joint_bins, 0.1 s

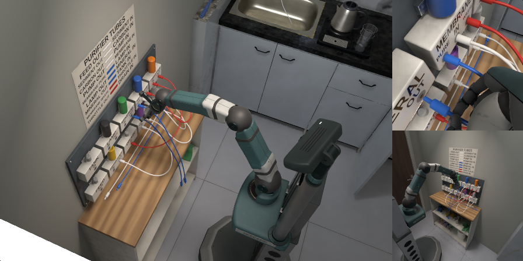R joints 9 27 84 45 94, 697 -66 1086, 44 54 -72, 6 -82 -57, 0, tips 18 38 107, 19 52 108, 6 45 63. Torso joints 625. Base. Camera 115 889 2517, 18 -57 -80, -92 -38 6

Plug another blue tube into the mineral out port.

128 130 126 129 128 0 128 128 128 128 129 129 128 128 128 128 128 128 128
